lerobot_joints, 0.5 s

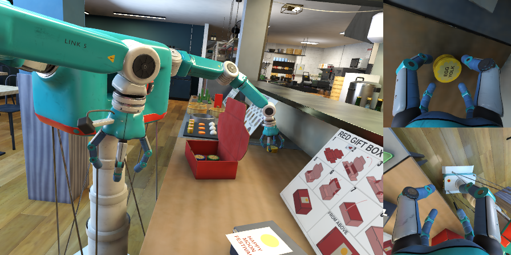R joints 77 72 -74 127 101 -85 -65, 329 -256 964, -18 0 -98, -70 71 13, 63, tips 0 -38 123, 38 0 123, 0 38 123, -38 0 123. L joints 60 75 -106 50 118 -36 -110, 456 719 791, 22 22 -95, 1 97 22, 73, tips 0 43 123, 43 0 123, 0 -43 123, -44 0 123. Torso joints 451. Base. Camera 675 -575 1180, -48 84 -26, 85 52 10
{"right_j1.pos": 77.2, "right_j2.pos": 72.0, "right_j3.pos": -74.2, "right_j4.pos": 126.7, "right_j5.pos": 101.4, "right_j6.pos": -85.1, "right_j7.pos": -65.1, "right_grip.pos": 50, "right_thumb_x.pos": 0.0, "right_thumb_y.pos": -38.3, "right_thumb_z.pos": 123.4, "right_index_x.pos": 38.0, "right_index_y.pos": 0.0, "right_index_z.pos": 123.0, "right_middle_x.pos": 0.0, "right_middle_y.pos": 37.7, "right_middle_z.pos": 123.2, "right_ring_x.pos": -38.1, "right_ring_y.pos": 0.0, "right_ring_z.pos": 123.5, "left_j1.pos": 60.3, "left_j2.pos": 75.4, "left_j3.pos": -106.0, "left_j4.pos": 50.1, "left_j5.pos": 118.3, "left_j6.pos": -36.4, "left_j7.pos": -110.3, "left_grip.pos": 58, "left_thumb_x.pos": 0.0, "left_thumb_y.pos": 43.4, "left_thumb_z.pos": 122.9, "left_index_x.pos": 43.2, "left_index_y.pos": 0.0, "left_index_z.pos": 123.2, "left_middle_x.pos": 0.0, "left_middle_y.pos": -43.4, "left_middle_z.pos": 122.9, "left_ring_x.pos": -43.6, "left_ring_y.pos": 0.0, "left_ring_z.pos": 123.3, "t1.pos": 451.4, "forward.pos": 0.0, "left.pos": 0.0, "turn_left.pos": 0.0}

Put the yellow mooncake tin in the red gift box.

{"right_j1.pos": 77.3, "right_j2.pos": 71.9, "right_j3.pos": -74.1, "right_j4.pos": 126.6, "right_j5.pos": 101.4, "right_j6.pos": -85.2, "right_j7.pos": -65.1, "right_grip.pos": 49, "right_thumb_x.pos": 0.0, "right_thumb_y.pos": -38.2, "right_thumb_z.pos": 123.4, "right_index_x.pos": 38.3, "right_index_y.pos": 0.0, "right_index_z.pos": 123.1, "right_middle_x.pos": 0.0, "right_middle_y.pos": 38.0, "right_middle_z.pos": 123.2, "right_ring_x.pos": -38.0, "right_ring_y.pos": 0.0, "right_ring_z.pos": 123.5, "left_j1.pos": 57.6, "left_j2.pos": 73.0, "left_j3.pos": -103.5, "left_j4.pos": 45.7, "left_j5.pos": 120.1, "left_j6.pos": -36.9, "left_j7.pos": -113.8, "left_grip.pos": 59, "left_thumb_x.pos": 0.0, "left_thumb_y.pos": 43.3, "left_thumb_z.pos": 122.9, "left_index_x.pos": 43.6, "left_index_y.pos": 0.0, "left_index_z.pos": 123.3, "left_middle_x.pos": 0.0, "left_middle_y.pos": -43.7, "left_middle_z.pos": 122.9, "left_ring_x.pos": -43.9, "left_ring_y.pos": 0.0, "left_ring_z.pos": 123.3, "t1.pos": 451.2, "forward.pos": 0.1, "left.pos": 0.0, "turn_left.pos": 0.0}
